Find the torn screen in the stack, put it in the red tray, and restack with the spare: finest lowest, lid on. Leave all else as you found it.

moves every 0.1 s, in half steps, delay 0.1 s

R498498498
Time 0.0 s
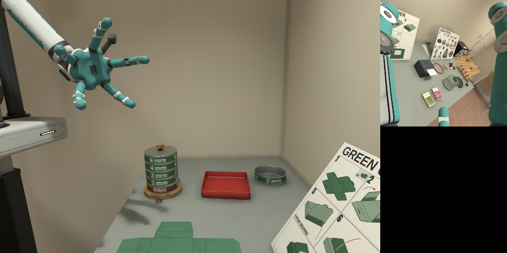C512 R456495371563507423424522439158t500410647i585472647m553573647r447573647l415472647e346417414

R496506506508502498500t500504500i496501500m498497500r502497500l504501500
R496516516522504496500t500507500i493502500m496494500r504494500l507502500
R494524526536508494500t500510500i491503500m494492500r506492500l509503500
R492532536546512492500t500510500i491503500m494492500r506492500l509503500
R492536540552514493500t500508500i491503500m494492500r506492500l509503500
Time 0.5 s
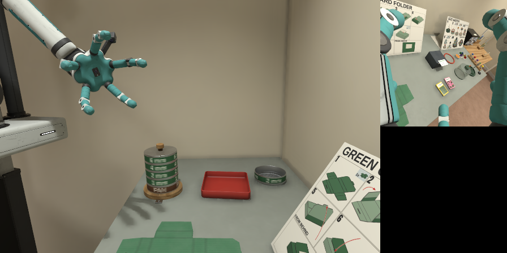C512 R455500376560520423422536449145t500420647i577475647m547565647r453565647l423475647e345417414

R494536540554516493500t500506500i490503500m494492500r506492500l510503500
R492536538556518491500t500505500i490504500m494491500r506491500l510504500
R492536538556518491500t500506500i490504500m494491500r506491500l510504500
R494536538554520491500t500507500i490503500m494491500r506491500l510503500
R494536536552522493500t500507500i496501500m497497500r503497500l504501500
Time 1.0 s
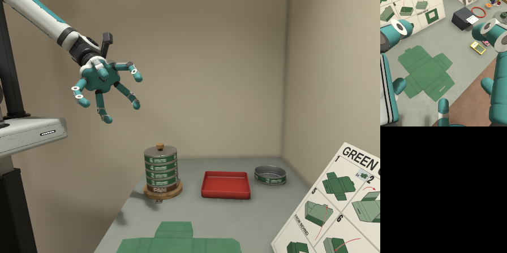C512 R453512388551554433421561488116t500431647i562480647m538552647r462552647l438480647e341417413

R492536536552524493500t500508500i496501500m497497500r503497500l504501500
R492534536552526491500t500505500i500500499m500500499r500500499l500500499
R492534534552526491500t500500499i493502499m496494499r504494499l507502499
R494536534552528493500i499500500m499499500r501499500l501500500
R494536536550530492500t500502500i499500500m500499500r500499500l501500500
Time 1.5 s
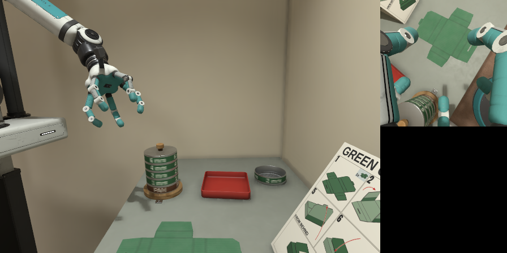C512 R451523399543578455430561538102t500438647i555482646m534546646r466546646l445482646e341417413

R492536536548530492500t500502500i498501500m499499500r501499500l502501500
R490536536548532494500t500507500i490503499m494492499r506492499l510503499
R492538536546534494500t500502500i501500500m500501500r500501500l499500500
R494538536546536494500t500501500
R492538536546536494500
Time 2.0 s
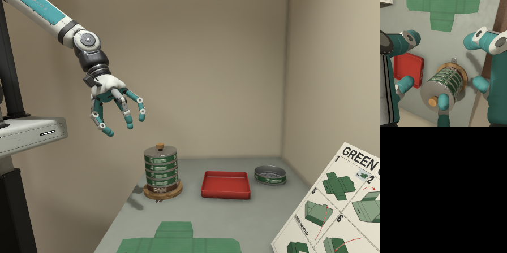C512 R449534411539590480453538580095t500442646i552483646m532544646r468544646l448483646e343417413

R490538538542538496500l498499500
R490540538540540496500
R492536534536534496500
R494526526526526498500
R494514514516516500500
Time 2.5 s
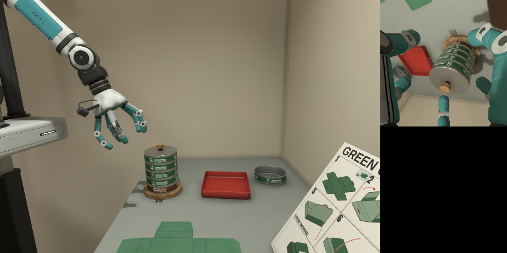C512 R448544421539592501487505599100t500442646i555482646m534547646r466547646l445482646e349417414

hold
R498500500
R498498500500500500500
hold
R498498498
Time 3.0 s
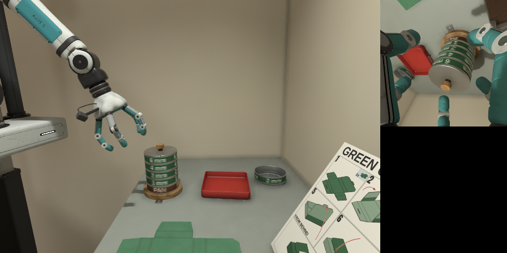C512 R447546423539592503492500600100t500442646i555482646m534547646r466547646l445482646e350417414

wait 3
R496498498
hold
hold
Ri499500500m500499500r500499500
R504498504502504500500t500504500i496501500m498497500r502497500l504501500
R510500512506508500500t500508500i493502500m496494500r504494500l507503500
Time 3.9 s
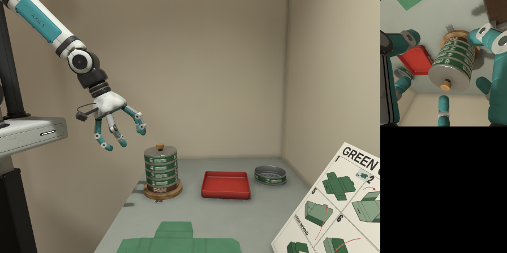C512 R447546423539592503492500600100t500442646i555482646m534547646r466547646l445482646e350417414

R516502520508512500500t500510500i490503500m494492500r506492500l510503500
R522500526510516502500t500511500i489504500m493491500r507491500l511504500
R524500530512518502500t500511500i489504500m493490500r507490500l511504500
R526502530512520502500t500511500i489504500m493490500r507490500l511504500
R526502530512520502500t500511500i489503500m493490500r507490500l511504500
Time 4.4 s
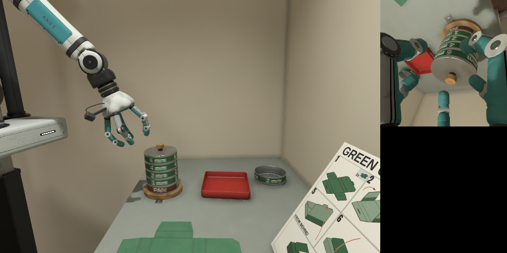C512 R452546429538592505504492600073t500456647i542486646m526536646r474536646l458486646e355418415

R526500532512520502500t500511500i489503500m493491500r507491500l511503500
R524500532510520502500t500502499i497501499m498497499r502497499l503501499
R524500530510520502500t500507498i491503497m494492497r506492497l509503497
R524500530512520502500t500502500i498501500m499498500r501498500l502501500
R524502530512520502500t500500501i499500500m500499500r500499500l501500500
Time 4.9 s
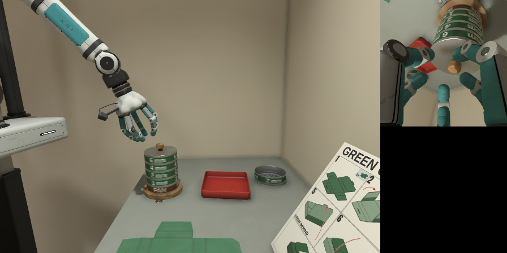C512 R460547438537593507524483595046t500468646i530490645m518525645r482525645l470490645e363420418

R526504530510520502500t500504499i493502498m496494498r504494498l507502498
R524508528510518502500t500501501i499500501m500500501r500500501l500500501
R518522526508516502500t500503499i497501499m498497499r502497499l503501499
R514536518508514500500t500499501i503499502m502503502r498503502l497499502
R508538510
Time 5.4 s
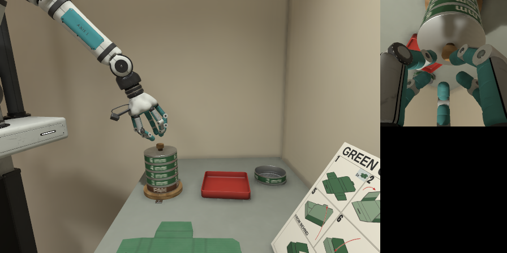C512 R466549446536593509540476588037t500472646i525491645m515521645r484521645l475492645e372423421

R500534502502502500500
R496526500
R496518498t500502500i499501500m499499500r501499500l501501500
R496510498t500505500i495502500m497496500r503496500l505502500
R498502498t500508500i492503500m495493500r505493500l508503500
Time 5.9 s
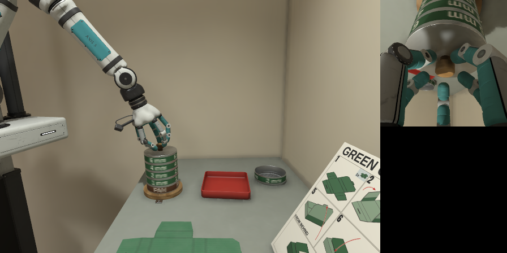C512 R468559448536593510545474585041t500472647i527491647m517523647r483523647l473491647e379426424

Rt500510500i490503500m494491500r506491500l510503500
Rt500511500i489504500m493491500r507491500l511503500
Rt500502498i496501497m497497497r503497497l504501497
Rt500505495i490503493m494492493r507491492l509503493
R498498500t500509493i486505489m491487489r510487489l513504490
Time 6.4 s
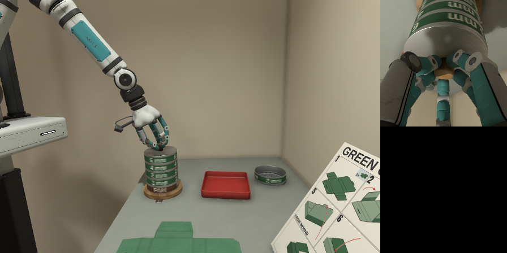C512 R468559448536593510545473585024t500481648i519494648m512516648r487517648l482494648e379426424

R498480500t500507496i489504494m494491494r507491494l509503495
R498464498
R498458498i490504495
R496462498
R496476498t500508496i488504493m493491494r508491494l510504494
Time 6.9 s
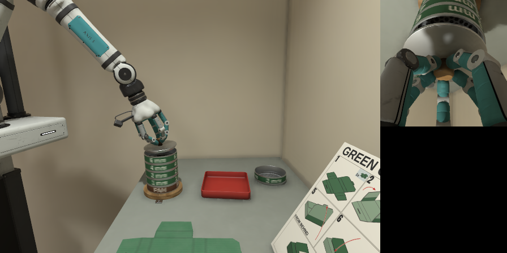C512 R468554448536593510545473585022t500481646i519494646m512515646r488515646l482494645e375424423

R498490498t500509495i486505492m491489492r509489492l512505493
Rt500510494i485506491m490488491r510488491l513505492
hold
R496496496r509488492
R492488482500504500500t500510495
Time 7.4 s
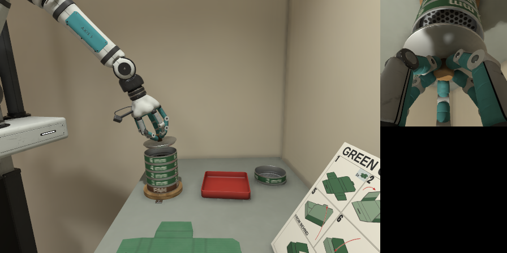C512 R468551448536593510545473585022t500482645i518494645m511515645r488515645l483494645e373423422

R486482464500508502500
R479486438500512502500
R473494416498518504500
R469504406498520504500
R469514408500520504500
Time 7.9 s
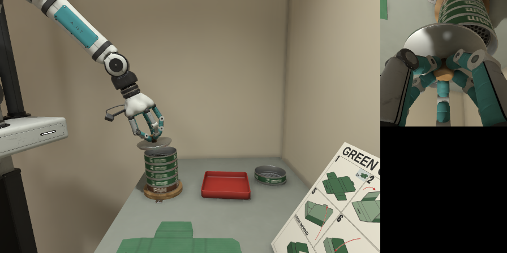C512 R464549435535594506553475581022t500482645i518494645m511515645r488515645l483494645e368421418

R471530414500520504500
R477548422498520504500
R483570444498514504500
R488588466498508502500
R490596478500506500500
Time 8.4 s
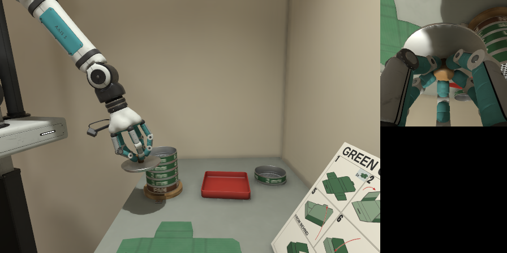C512 R458558415532595501566477571021t500481645i518494645m511515645r488515645l483494645e372423413

R492596482500504500500
R492594482500504500500
R492590484500504500500
R494572488
R496550494
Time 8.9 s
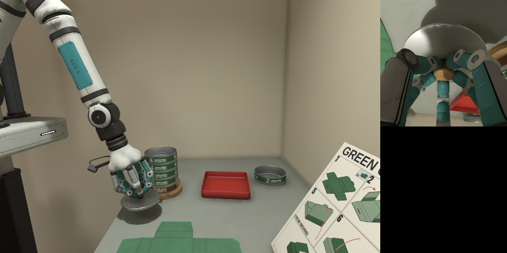C512 R456587409531595499570478567021t500482645i518494645m511515645r488515645l483494645e394435411

R496532496i485504491r510489492l512506493
R496522498t500508496i488503494m493491494r507491494l509504495
R498510498t500503498i496501498m498497498r503497498l503501498
R498502498t500499500i501500500m500501500r499500500l500499500
hold
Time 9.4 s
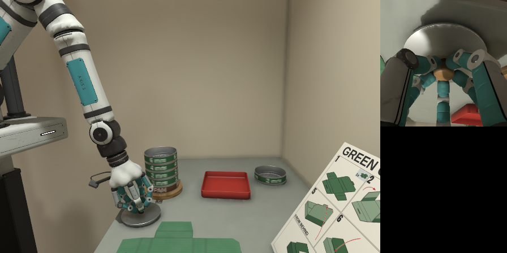C512 R456597408531595499570478567022t500481645i519494645m512515646r488516645l482494645e402441410

Rt500499500i501500500m500501500r500500499l499500500
Rt500499500r500501500
Rt500497500i503499500m502502500r499502500l497499500
Rt500493500i507498500m504506500r496506500l493498500
Rt500492501i508498501m505506501r496507501l492498501
Rm504505501
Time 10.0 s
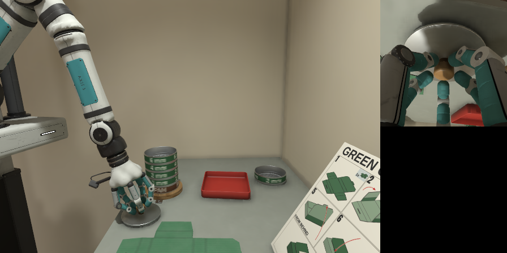C512 R456597408531595499570478567034t500475646i524492646m515520646r485520645l477492645e402441410

Ri502499501m501502501r499502501
R498492500t500496500i504499500m502504500r497503500l495498500
R498484500t500493500i506498500m504506500r496506500l493497500
R496476498t500490500i509497500m506508500r494508500l490497500
R496470498t500489500i511496500m507509500r493509500l489497500
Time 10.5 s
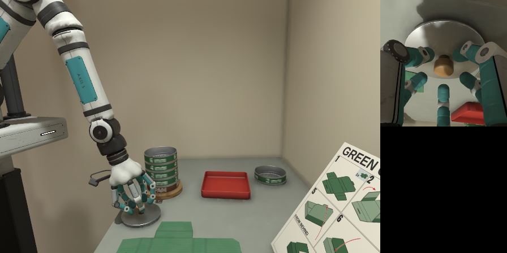C512 R456595408531595499570478567051t500466646i532490647m520527647r480527646l468489646e401440410

R498464498t500489500i511496500m507510500r493509500l489497500
R498460500t500489500i511496500m507510500r493510500l489496500
R498456500t500489500i511497500m507510500r493510500l489496500
R498454498t500489500i511497500m507509500r493510500l489496500
R498454498t500489500i511496500m507509500r493509500l489496500
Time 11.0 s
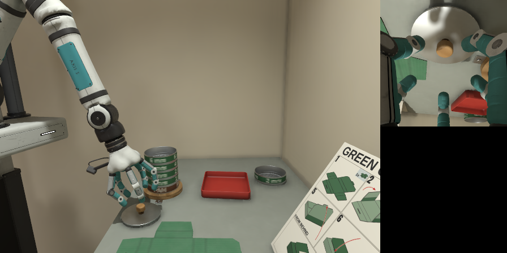C512 R456584408531595498570478567087t500448647i548484647m530541647r470541647l452484646e393434411

R498454498t500489500i511496500m507509500r493509500l489496500
R498454498t500489500i511496500m507510500r493509500l489497500
R498454500t500490500i511497500m507510500r493510500l489497500
R498454500t500490500i511497500m507509500r493510500l489497500
R498454500t500492500i509497500m505507500l491497500
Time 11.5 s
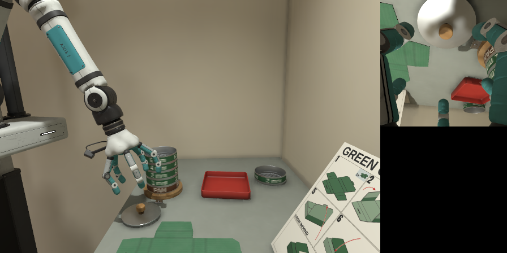C512 R456572408531595499570478567122t500431647i565479647m541556647r459556647l435479647e382427411

R498454502
R498454508500498500500
R500460516500496500500
R500466524500494498500
R502474532500490496500
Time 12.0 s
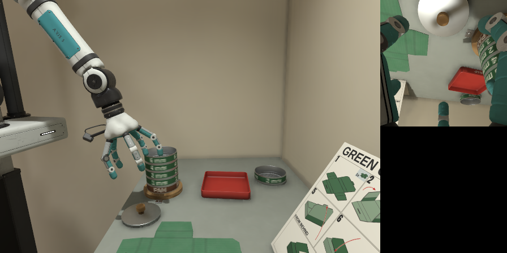C512 R456560411532595499569478569135t500424647i572477647m544561647r456561647l428477647e372422412

R500480540500490498500
R500484542500490498500
R502488542500488496500
R502488540502488496500
R500488540502490496500
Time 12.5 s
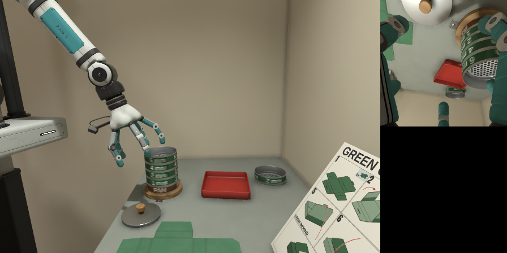C512 R457556421534594502562476575135t500424647i572476647m545561647r456561647l428477647e368421415

R500488542500490496500
R500488542500490498500
R502486542502490498500
R502488542502488496500
R500488540502490496500
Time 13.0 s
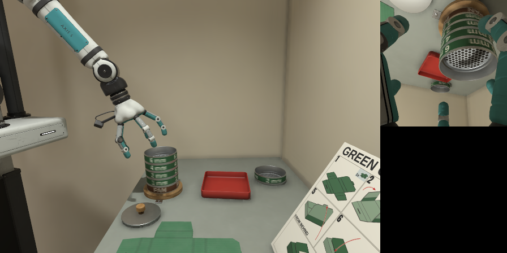C512 R458553433536593505554474580135t500424647i572476647m545561647r456561647l428477647e366421418

R500488536502492498500
R500490532502492498500
R500492526500492498500
R500494520500494498500
R500496514
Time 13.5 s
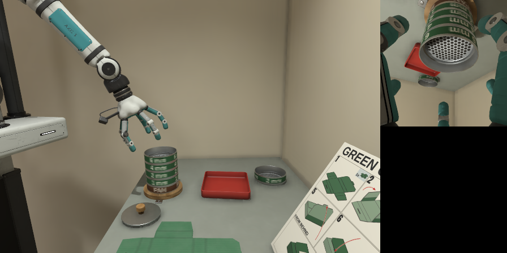C512 R458550444538592509545473585135t500424647i572476647m545561647r456561647l428477647e365420419

R498496506
hold
hold
hold
R506504500498498508500
R514510504496498516500
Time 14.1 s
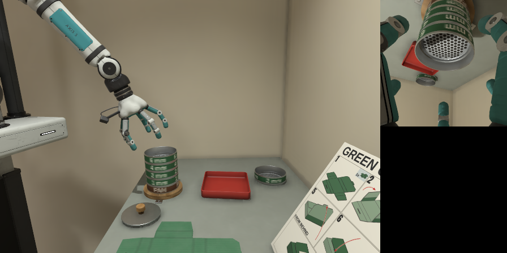C512 R458550445538592510545472585135t500424647i572476647m545561647r456561647l428477647e365420420

R524516506496500524500
R528518508494500528500
R530524510492500532500
R530530510492500532500
R524544508492500526500
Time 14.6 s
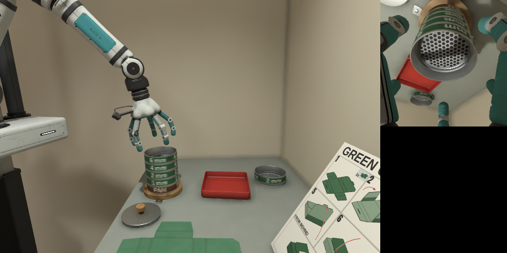C512 R465555447515599505549488587135t500424647i572476647m544561647r456561647l428477647e380427424

R518554504494498518500t500503500r501499500l502500500
R508548502498498510500t500507500i496501500m498497500r503496500l505501500
R500536500t500510500i493502500m496494500r505494500l508503500
R496518498t500510500i490503500m494492500r506492500l510503500
Ri490504500m494492500r506491500l510504500
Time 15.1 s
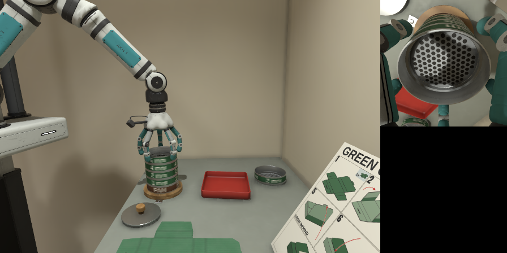C512 R469568449500600500549500587125t500431647i569477647m543558647r458557647l432478647e395437428

Rt500499500i491503499m495493499r499500500l505502500
R498498500t500494500i500501500m500500499r501499500l501501500
Rt500500501i493502500m496495500r506492500l509503500
Rt500508501i485505500m491487500r511485500l518506500
Rt500513500i480507499m487483500r513482499l522507499
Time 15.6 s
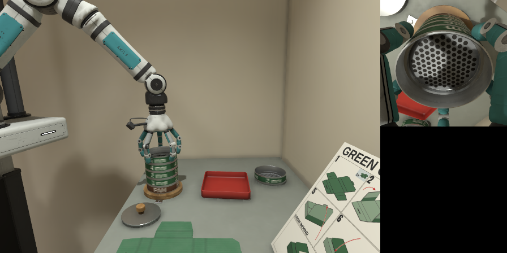C512 R469569449500600500549500587117t500433647i563479647m539553646r461553647l438479646e396437428

Ri480508499
R498490498m488485499l521508498
R498474498t500509500
R496464498r513483499
R496462500
R498472500
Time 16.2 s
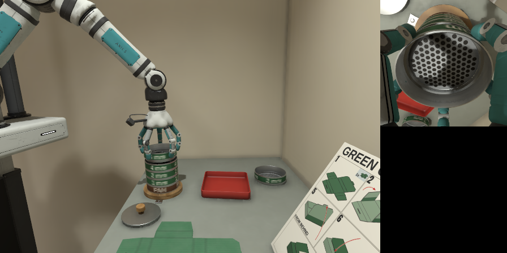C512 R469565449500600500549500587114t500434647i562479647m539552647r462552647l439479647e393435428

hold
R498496498
hold
hold
R500496524500496500500
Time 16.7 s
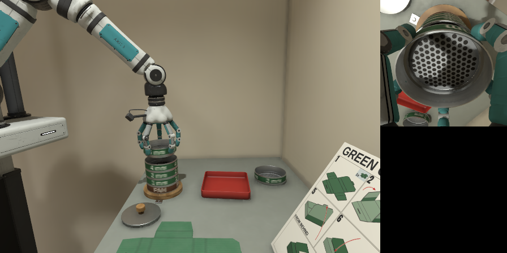C512 R469561449500600500549500587114t500434647i562479647m539552647r462552647l439479647e392434427

R505496554500490500500
R509496580500486500500
R511498596500482500500
R511498602500482500500
R511502602500482500500
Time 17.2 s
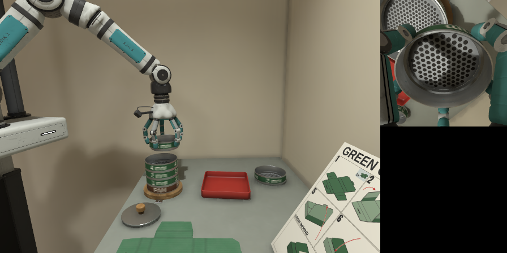C512 R471561468500600500538500592114t500434647i562479647m539552647r462552647l439479647e394438435

R511520594502484498500
R509544584502486498500
R505570560502490500500
R504590538502494500500
R502598522r513484499l520509499
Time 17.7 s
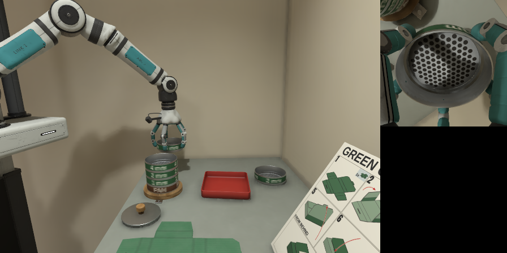C512 R474574491499600500526500597114t500434647i562479647m539552647r462552647l439479647e401450448

R500596516502498498500
R498580508
R496558504500498498500
R498536500
R498524500t500507500i485506499m490489499r509488499l515507499
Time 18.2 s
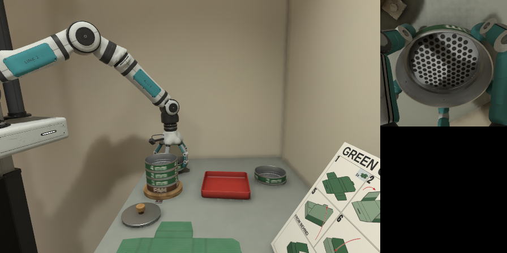C512 R475596494500600500524500597114t500434647i562479647m539552647r462552647l439479647e409465454

R498512498t500502500i495502500m497496500r503496500l505502500
R498502498t500499500i501500500m501500500r500501500l499500500
R498498498
Rt500499500m500501500r500501500
Rt500499500i501500500m500501500l499500500
Rt500497500i503499500m501502500r498502500l497499500
Rt500495500i506498500m503505500r496505500l494498500
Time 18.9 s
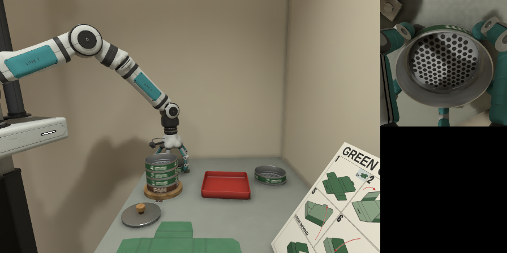C512 R475599494500600500524500597119t500432647i564478647m540554647r461554647l437479647e410468455

Ri504499500l495499500
Rm501503500r498502500
R496494500t500500499i500501500m499500500l499500500
R496474500t500497499i503500500m501502500r498502500l497499500
R498448498t500496500i504499500m502503500r498503500l496499500
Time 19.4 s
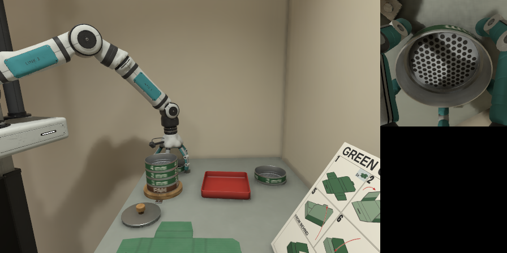C512 R475599494500600500524500597128t500428647i569477647m543559647r457559647l431477647e410467455

R496420494t500497500
R494402490502502498500
R494394486
R492398480502502496500
R482416458506506490500
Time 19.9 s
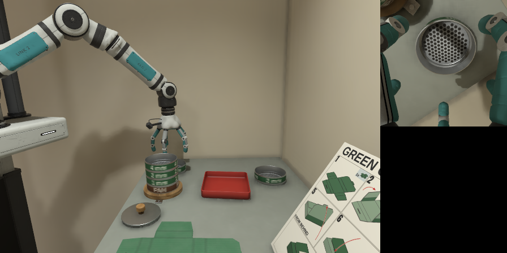C512 R474577493502600501525498597135t500424647i572477647m544561647r456561647l428476647e403453450

R473436434510510482500
R467458416512512478500
R465474404512514476500
R463484402510514474500
R463484402510516474500
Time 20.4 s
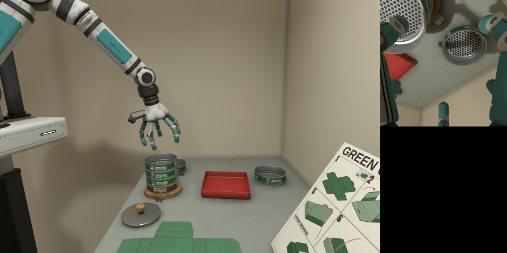C512 R467561471522597511533482593135t500424647i572476647m544561647r456561647l428476647e387433435

R463484404508518478500
R463484408504516484500
R471486424502514492500
R481490444500512498500
R490494470
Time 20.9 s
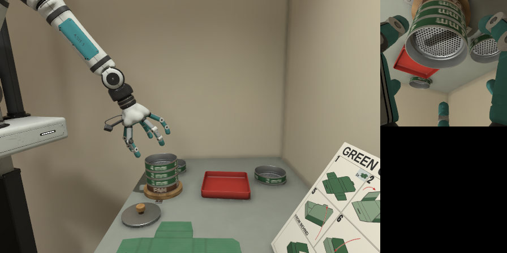C512 R459557448538592512543471586135t500424647i572476647m544561647r456561647l428476647e372423422

hold
hold
hold
R504504500498500508500
R514510502496500516500
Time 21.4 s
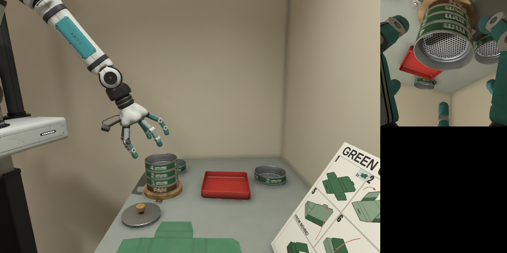C512 R459557446537592510545473585135t500424647i572476647m544561647r456561647l428476647e370422421

R524514506494500524500
R528518508492500530500
R530524510492500532500
R530530508492500530500
R524544506492500526500
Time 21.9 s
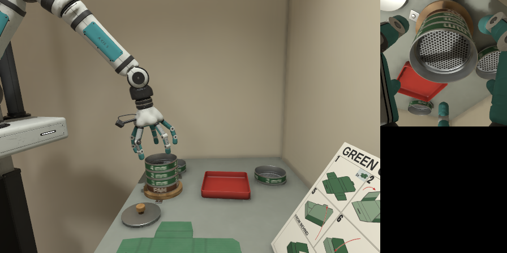C512 R465563448512599503549491586135t500424647i572476647m544561647r456561647l428476647e384429425

R518554504494500520500t500504500i499500500m499499500r501499500l501500500
R508550502498500510500t500508500i495502500m497496500r503496500l504502500
R500536500t500510500i492503500m495494500r505494500l508503500
R496516500t500509500i490503500m494492500r506492500l510503500
R498502500t500506500i490503500m494491500r506491500l511503500
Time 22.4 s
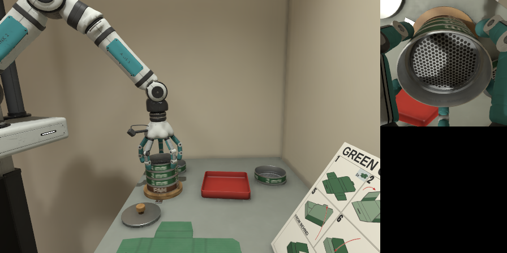C512 R469576449500600500550500587121t500433647i566479647m541557647r459557647l433479647e399440429

Rt500494500i495501500m498496500r502496500l504501500
Rt500496500i497501500l503501500
R498496500t500503500i489504500m493491500r507491500l511504500
R498478502500498500500t500511500i481507499m488484499r512484499l519507499
R500460514500496500500t500512500i479508499m487483499r513483499l521507499
R504460548500490500500l521508499
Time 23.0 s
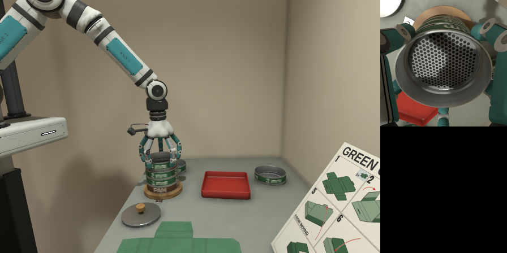C512 R469573450500600500549500587114t500434647i562479647m538552647r462552647l438479647e398440429

R507472582500484500500
R511488602500482500500
R513496608500480500500
R513506606502480500500
R511516600502482500500
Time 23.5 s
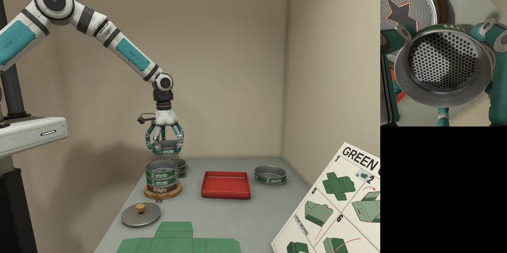C512 R472568472500600499536501593114t500434647i562479647m538552647r462552647l438479647e398443439

R509544584502486498500
R505570566502490498500
R504572542
R502556524500496500500
R498528508
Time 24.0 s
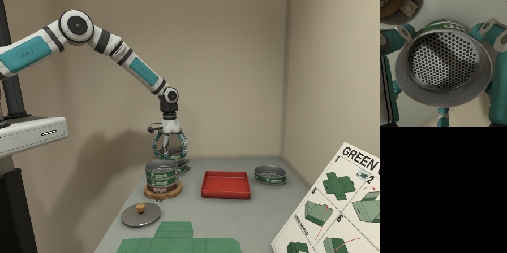C512 R475584494499600500525501597114t500434647i562479647m538552647r462552647l438479647e405457451

R496506500502500498500
hold
hold
R500510500
R500522502
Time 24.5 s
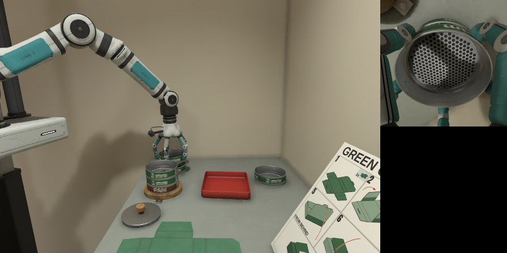C512 R475586494500600500524500597114t500434647i562479647m538552647r462552647l438479647e406460453

R498522500
R498516500t500507500i485506499m491488499r510488499l515506499
R498508498t500502500i495502500m497496500r503496500l505502500
R496502498t500499500i501500500m500501500r500501500l499500500
hold
